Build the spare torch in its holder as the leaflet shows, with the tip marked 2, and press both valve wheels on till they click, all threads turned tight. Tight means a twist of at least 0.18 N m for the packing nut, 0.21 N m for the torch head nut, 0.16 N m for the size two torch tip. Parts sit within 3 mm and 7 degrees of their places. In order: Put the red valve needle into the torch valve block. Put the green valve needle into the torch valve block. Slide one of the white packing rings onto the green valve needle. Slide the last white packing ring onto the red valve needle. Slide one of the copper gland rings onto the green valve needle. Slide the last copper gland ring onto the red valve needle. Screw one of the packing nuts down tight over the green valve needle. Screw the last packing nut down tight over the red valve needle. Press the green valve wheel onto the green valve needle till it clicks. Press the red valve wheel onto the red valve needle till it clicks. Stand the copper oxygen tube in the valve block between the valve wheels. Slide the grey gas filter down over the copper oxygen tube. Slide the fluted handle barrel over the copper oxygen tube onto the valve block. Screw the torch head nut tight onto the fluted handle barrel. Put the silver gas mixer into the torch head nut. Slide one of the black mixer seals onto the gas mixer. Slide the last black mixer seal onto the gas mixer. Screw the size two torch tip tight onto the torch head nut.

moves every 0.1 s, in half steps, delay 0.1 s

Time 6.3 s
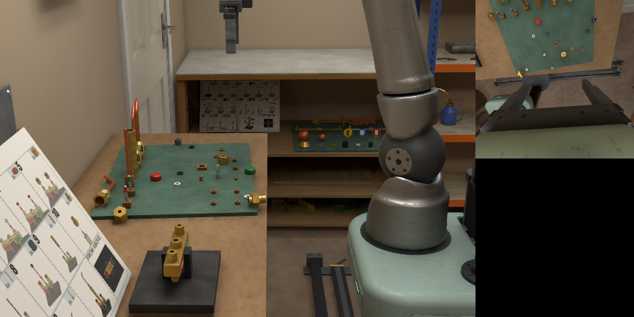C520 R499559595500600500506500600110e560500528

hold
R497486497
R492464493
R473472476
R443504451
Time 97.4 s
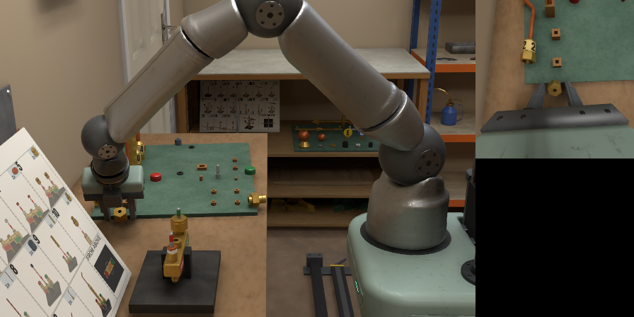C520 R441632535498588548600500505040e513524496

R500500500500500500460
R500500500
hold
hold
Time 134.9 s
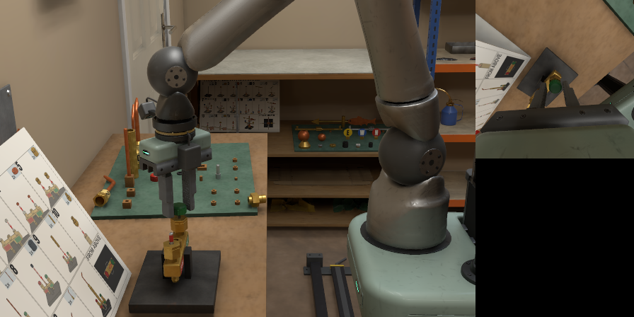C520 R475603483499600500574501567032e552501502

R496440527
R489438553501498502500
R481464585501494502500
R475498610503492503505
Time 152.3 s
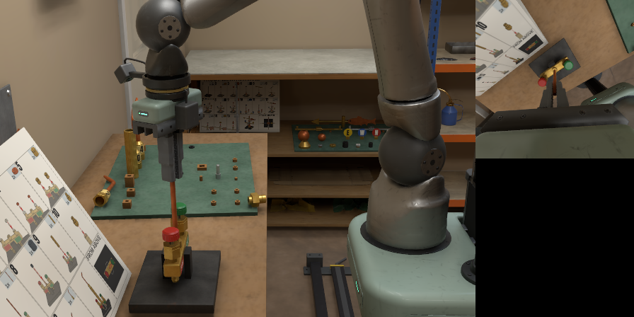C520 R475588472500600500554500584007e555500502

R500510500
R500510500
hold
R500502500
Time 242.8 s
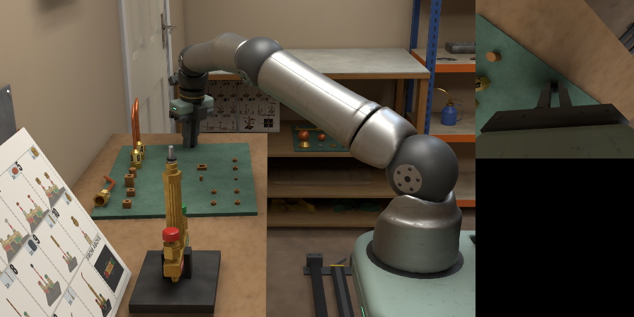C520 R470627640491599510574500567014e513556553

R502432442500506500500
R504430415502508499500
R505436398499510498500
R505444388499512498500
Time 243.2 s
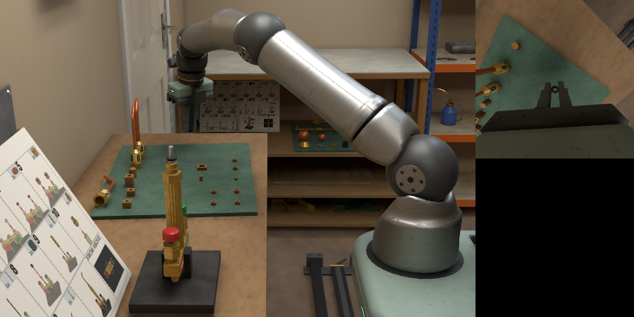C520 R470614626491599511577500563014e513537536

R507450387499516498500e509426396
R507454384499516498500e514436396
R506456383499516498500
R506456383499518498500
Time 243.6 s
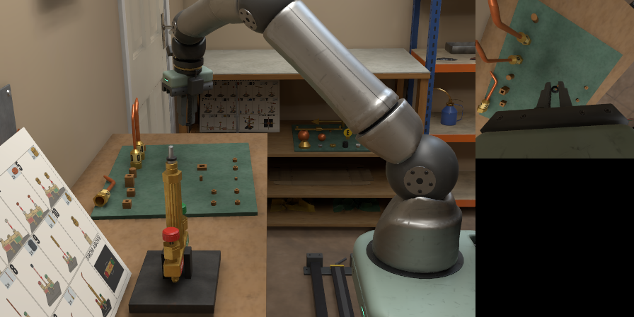C520 R471603601492599512584500554014e516522513

R506456383499520498500
R506456383499520498500
R506456383499520498500
R506458383499520498500e556464427
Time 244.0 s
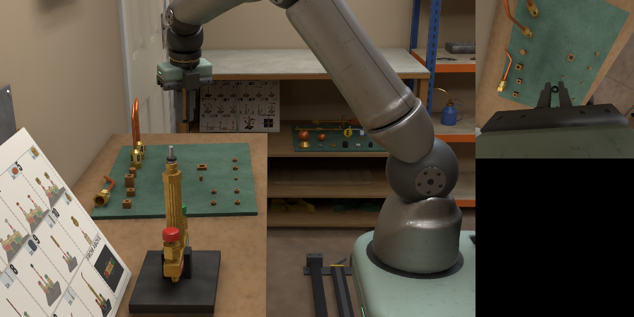C520 R472593575494599512591500541014e528510494

R504458384499520498500
R503456382499522498500
R506456383500522500500
R506456383500520500500
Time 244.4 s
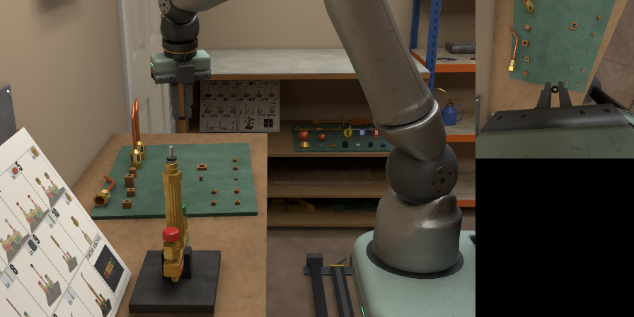C520 R472584549496599513596500526014e543503482

R506456383499518498500e566480477
R504458384499518498500e560484485
R506458383500518500500e557486498
R507458384500518500500e551490506
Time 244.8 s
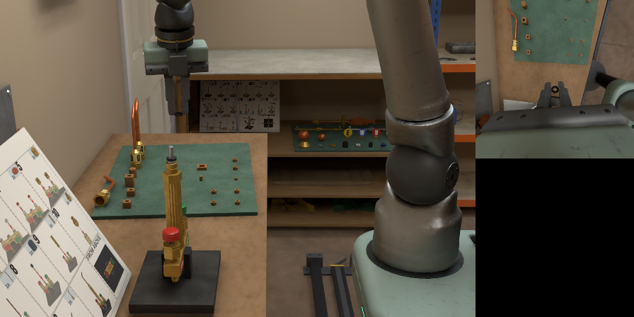C520 R473574523498599513599500513014e557499479

R506460383500516500500e539494507
R504462381502514499500e527496502
R506466380500514500500e515498490
R504480381500512500500e507502474
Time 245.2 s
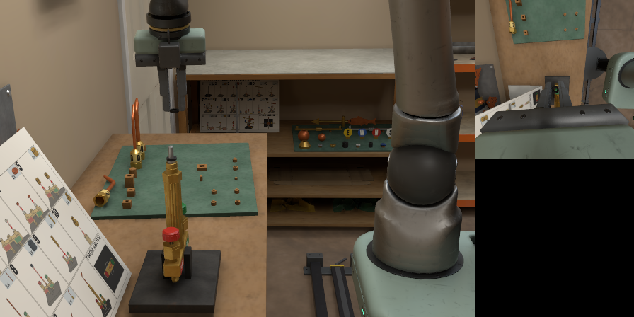C520 R474565497500599514600500501014e564498479

R505496388500510500500e501506460
R503522423
R501542460
R500536487
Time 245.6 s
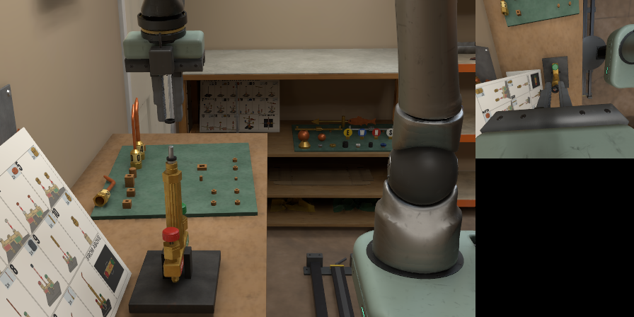C520 R475567476501599515600500495014e564500472

R500516497
R500504500
hold
hold
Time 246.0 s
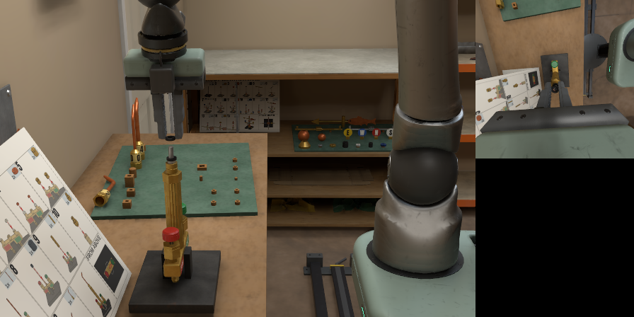C520 R475570476501599514600500495014e564500471

hold
R502502499
R500504497
R499504496
R501506494
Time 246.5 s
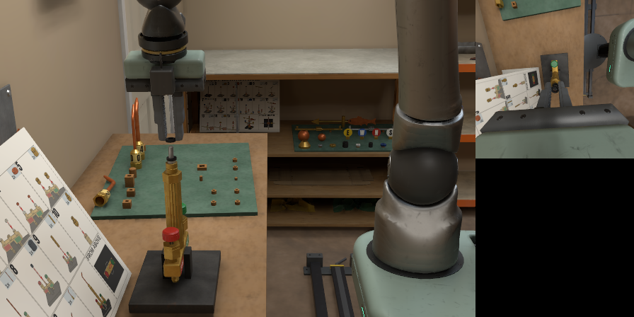C520 R475571475501599514600500495014e564500471

R502508496
R499508498
R497508500
R500508500
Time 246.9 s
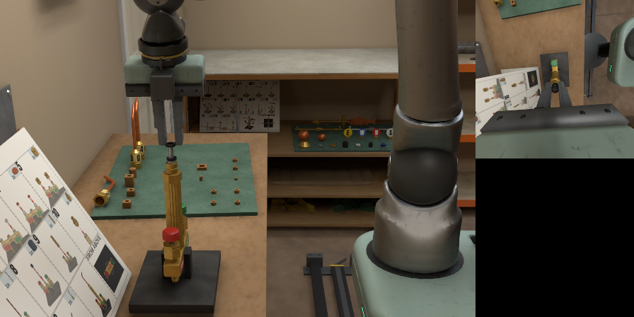C520 R475573474501599514600500495014e563500470

R501508502
R500500500
hold
hold
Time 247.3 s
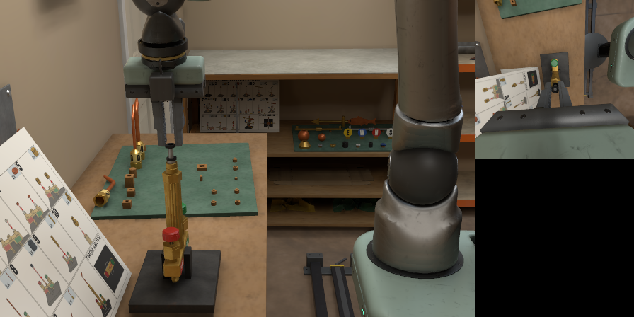C520 R475573474501599514600500495014e563500470

hold
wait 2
R500508500
R500516500
R500524500
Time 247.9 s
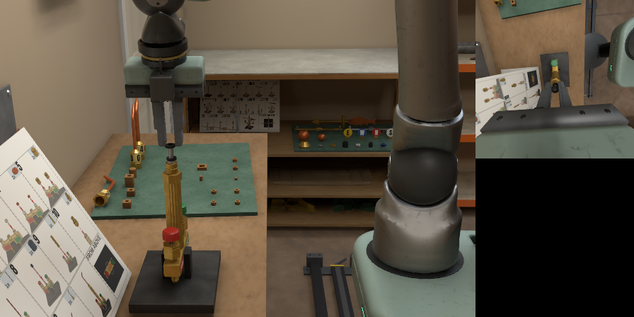C520 R475573475500599514600500495014e563500470

R500530500
R501532502
R501530502
R501524502
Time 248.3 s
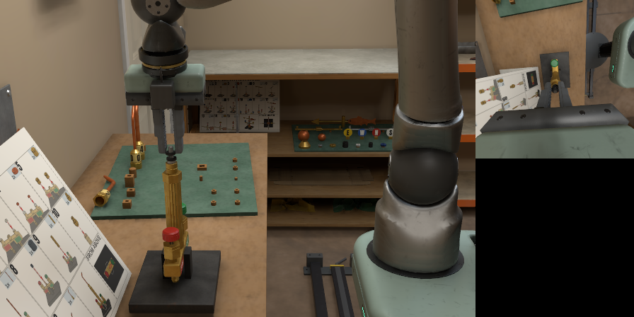C520 R475577475500599514600500495014e563500469

hold
hold
R500510500
R500504500500500500500
R500502500
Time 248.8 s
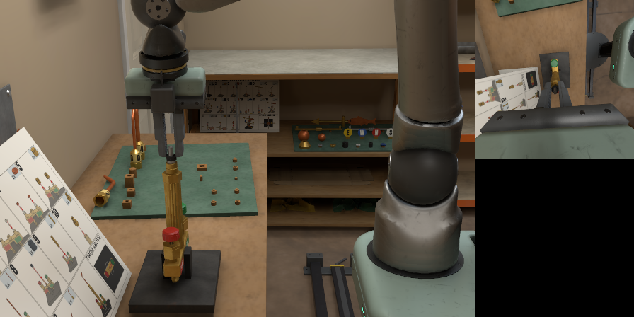C520 R475577475500599514600500495014e563500469

R500502500500500500510
R500500500500500500509
hold
R501500502
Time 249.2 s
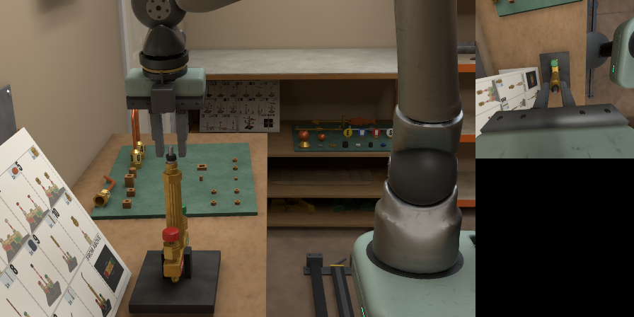C520 R475577475500599514600500495023e563500469

hold
hold
R500478500
R498456504
R487448526494500499500
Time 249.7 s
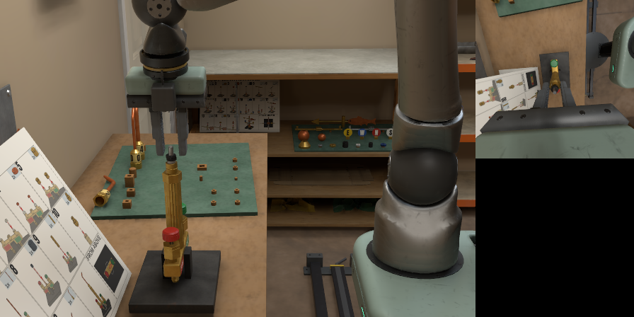C520 R475572475500599514600501495023e564500472

R473456553492500499500
R460492578487500500500
R453530592480500501513
R449548600476502502500
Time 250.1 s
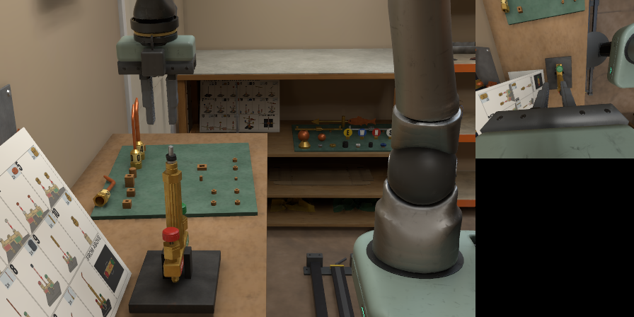C520 R468569488500600505600500495023e555501471

R452552600473502501500
R454554599471500503500
R451554598468500502500
R452554597468502502500
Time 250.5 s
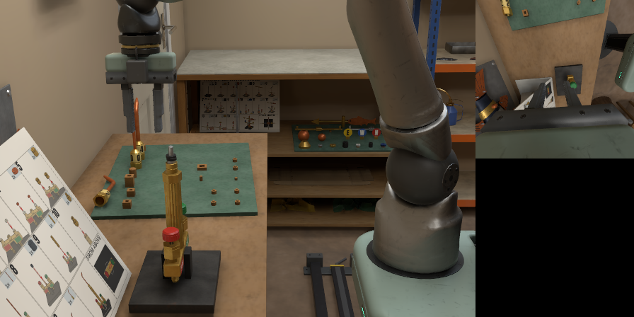C520 R458580510499599484600500494036e533509476

R452554597468502502500e390560568
R454554599467502503500e394570585
R452554597467502503500
R454554599468502502500
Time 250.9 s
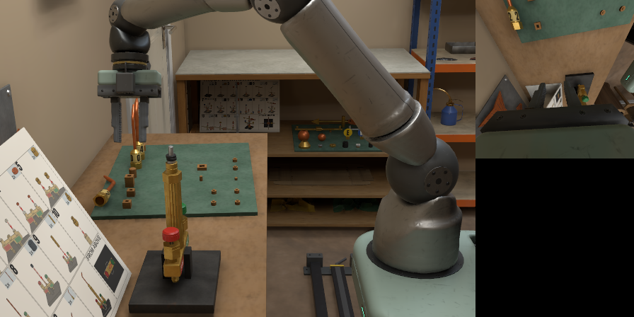C520 R446594534497590457600500493036e510524495

R454554596470500501500
R453556594473500501500
R453558592476502502500
R459558574480502501500
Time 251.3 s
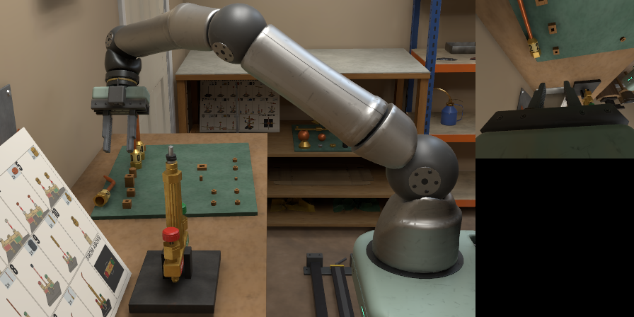C520 R437604552496580441600500494036e499548524

R463558553484502500500
R467558532488502502500
R477558503
R488548479498502501500
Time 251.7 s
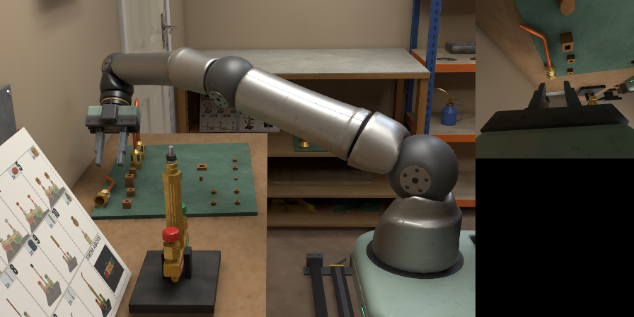C520 R430618563496573432600500493036e498569540

R494528477500500500500
R498512491
hold
R499500498
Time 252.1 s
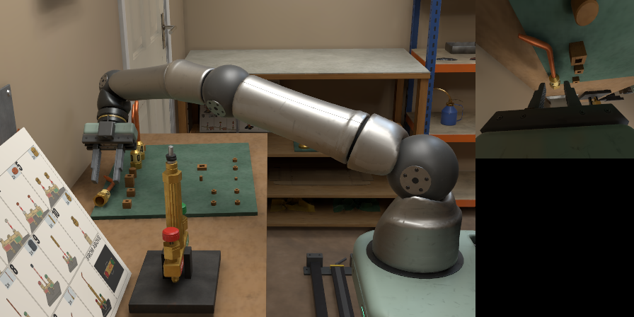C520 R429623559495573432600500493036e497568537

hold
hold
R500510490
R499522480
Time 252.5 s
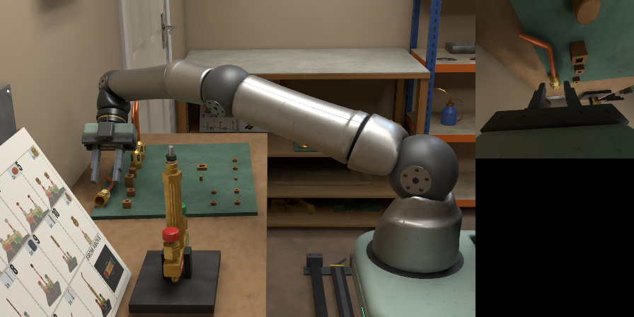C520 R429624558495573432600500493036e496568536

R499528473e487492467
R499526473
R499518483
R499506496
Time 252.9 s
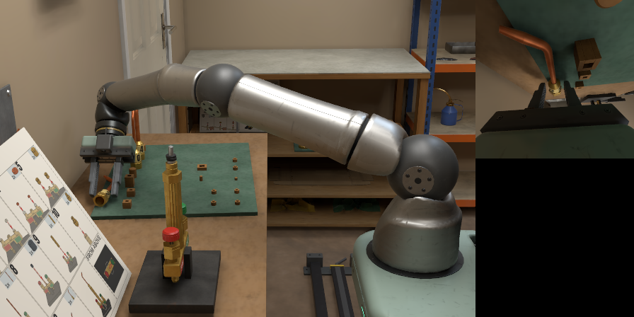C520 R429629553495573432600500493036e494567531

R499502498
hold
R500500500500500500464
hold
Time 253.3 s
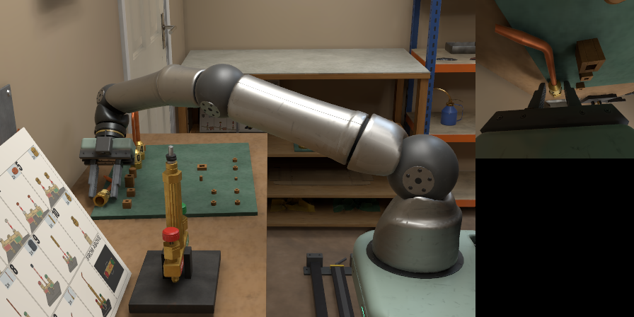C520 R429629553495573432600500493023e494567531

hold
hold
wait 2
R502480499
R503456495
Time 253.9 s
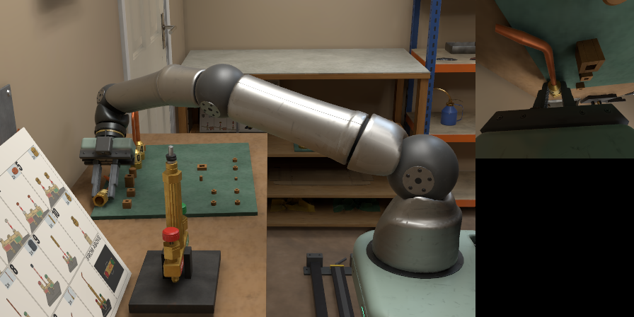C520 R429628553495573432600500493023e494566531

R512432480504498502500
R521418460511498504500
R532414438518498506500
R542422425522496508500e538378385
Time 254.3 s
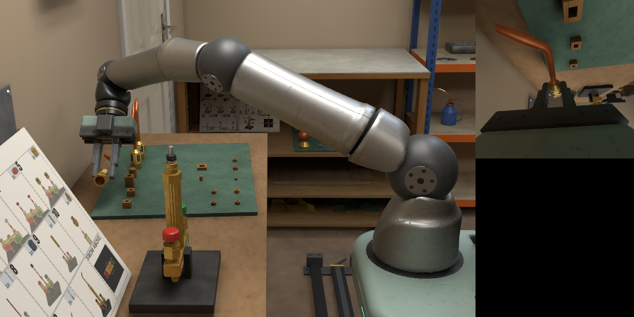C520 R434609542493579439600504494023e497546517

R547430418528494509500
R549432417533494509500
R549434417539494510500
R547436418544494511500
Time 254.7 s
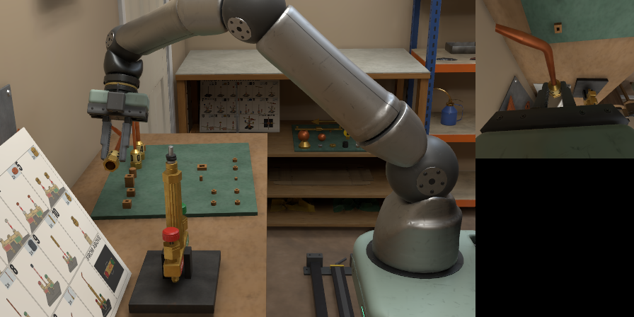C520 R443596526489590458599512499023e513521491

R549436420550494508500e638408423
R550436424557494508500e655414463
R546438430561494505500e646434493
R542438431562494504500e619456502
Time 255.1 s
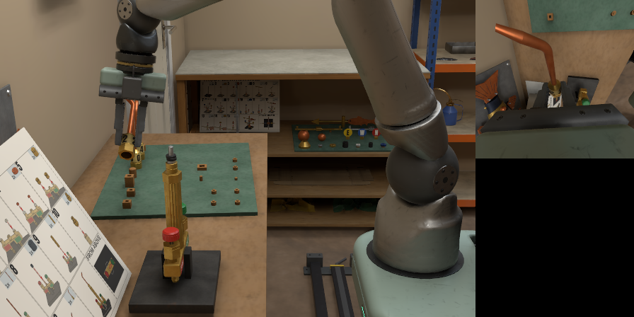C520 R455582507485599503598514511023e544503480

R539436430565494504500e595472500
R542434428568496505500
R545430425569498503500
R547426421568498502500
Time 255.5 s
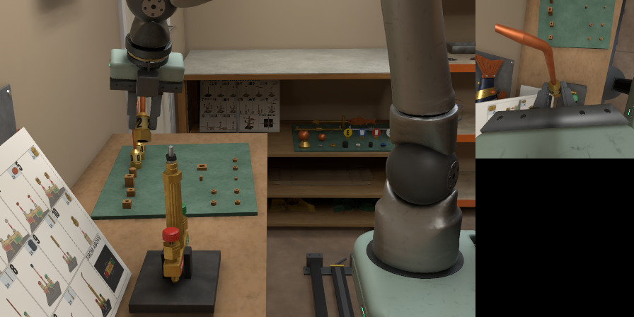C520 R463569493483588544598509520023e561499480

R549434417562500501500
R551448413557502501500
R540482429540502499500
R523524458520502499500
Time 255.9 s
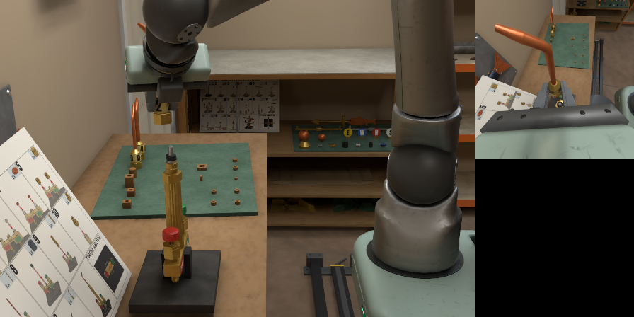C520 R474560475482563575597500523023e563500471

R510536484
R502522493
R500508497500500500500
hold
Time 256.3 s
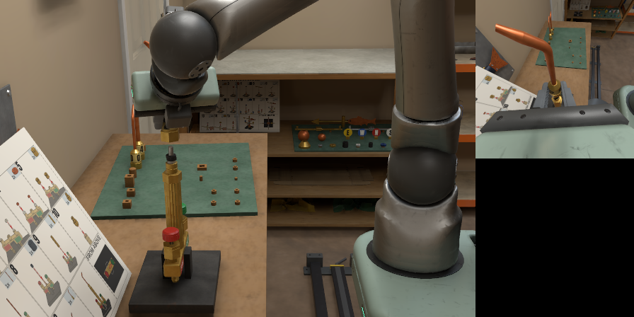C520 R474565474483562576597500522023e562501468

hold
hold
R499502498
R500506497
R500510497
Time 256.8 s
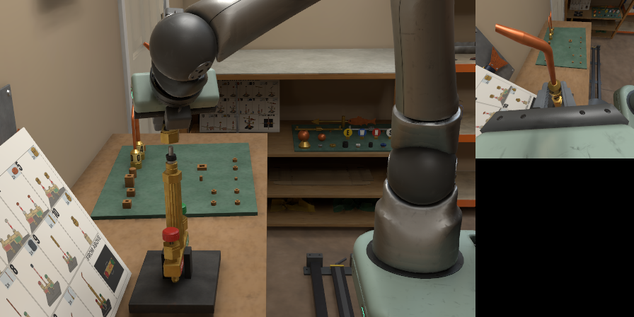C520 R474565473483562576597500522023e561501467

R502510499
R500510500
R500510500
R500510500
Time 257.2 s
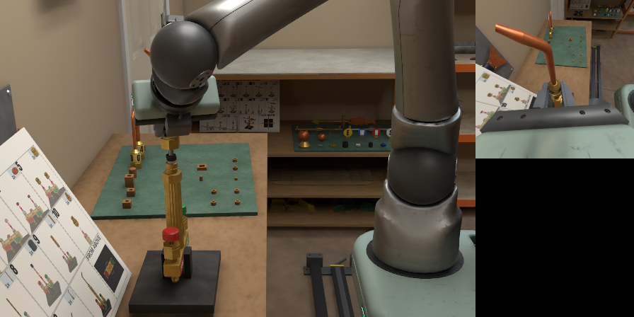C520 R474568473483562576598500522023e561501467

R500510500
R500510500
R500510500
R500510500
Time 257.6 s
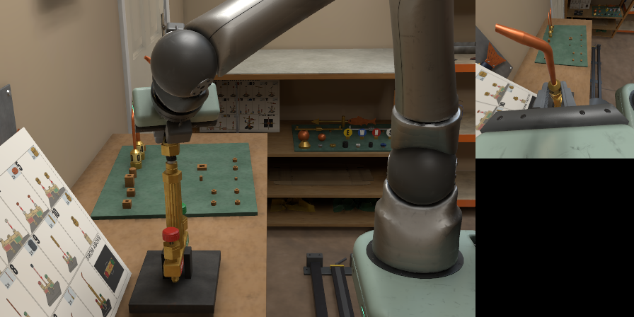C520 R474570473483562576597500522023e561501466

R500510500
R500510500
R500510500
R500510500
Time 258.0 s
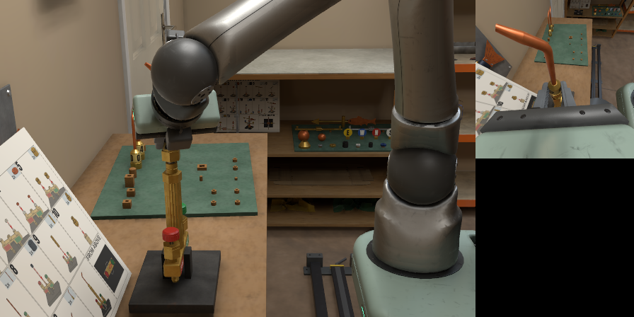C520 R474573473483562576598500522023e560502465

R500508500
R500508500
R500510500
R500510500
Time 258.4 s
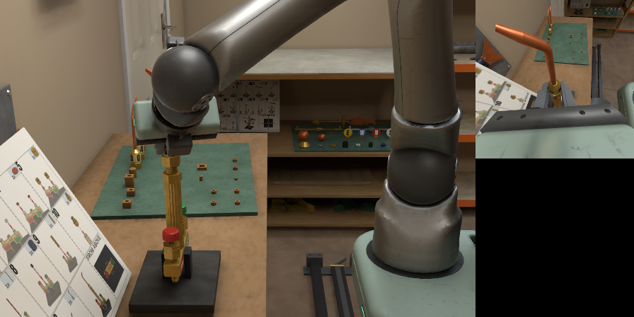C520 R474575473483562576598500522023e560502464

hold
hold
R500502500500500500540
R500502500500500500540
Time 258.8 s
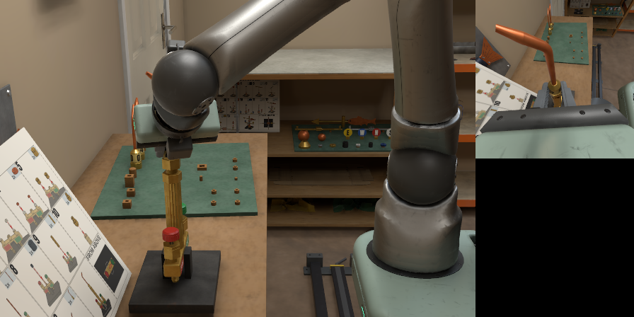C520 R474575473483562576598500522047e559502464

R500502500500500500540
R500500500500500500514
hold
hold
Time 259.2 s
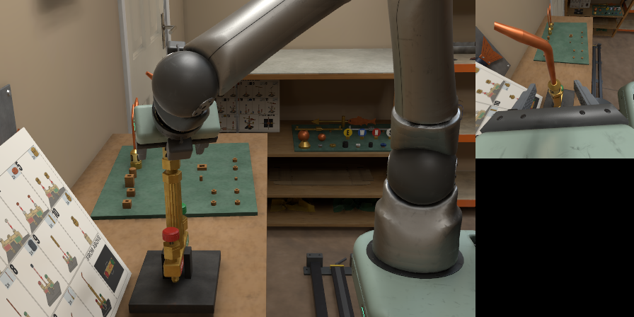C520 R474575473483562576598500522076e559502464

R500494500496494498500
R500480500485476494500
R500466500473456488500
R500456500465440482500
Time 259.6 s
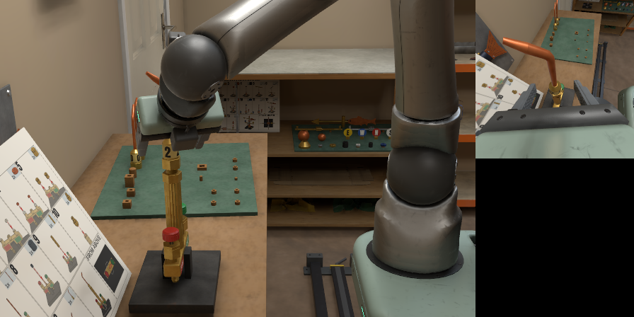C520 R474570473470574561589499545076e565499476

R499454498462430474500
R500460500465428469500e536498615
R499474498470428465500e518504580
R499490496474428462500e500504538
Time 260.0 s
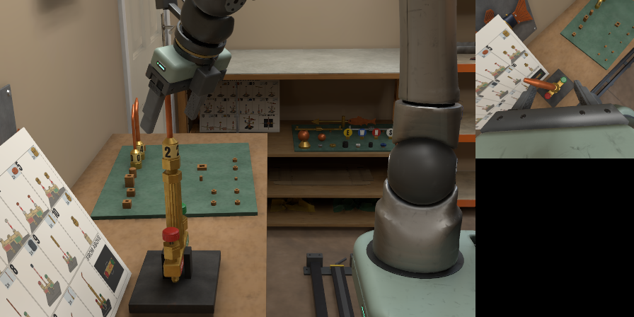C520 R474563473467591525558499581076e573497500

R500498497479428458500e488500494
R502502499488430456500
R502502499493430459500
R502500496498426468500
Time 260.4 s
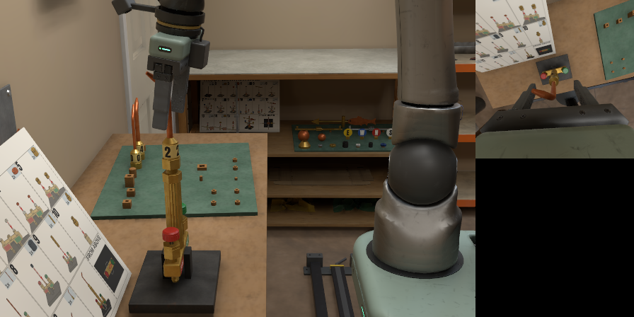C520 R474563473491600502508499600076e568497491

R502500499501422479500
R501502502502428490500
R500502500500442497500
R501500502500468500500
